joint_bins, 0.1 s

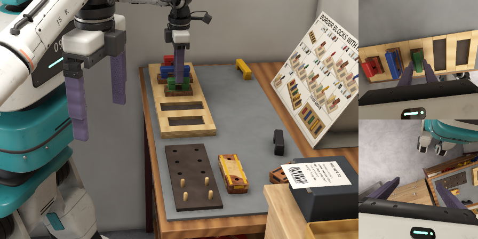R joints 110 40 -67 112 121 -115 82, 334 -164 1154, 0 0 -100, 0 100 0, 128. L joints 100 119 -99 123 -94 93 33, 220 521 911, 0 0 -100, 48 -88 0, 33. Torso joints 357. Base. Camera 735 -833 1591, -31 81 -50, 93 36 2

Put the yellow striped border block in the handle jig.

128 128 128 128 128 128 128 255 128 126 132 129 130 131 129 127 128 128 128 128
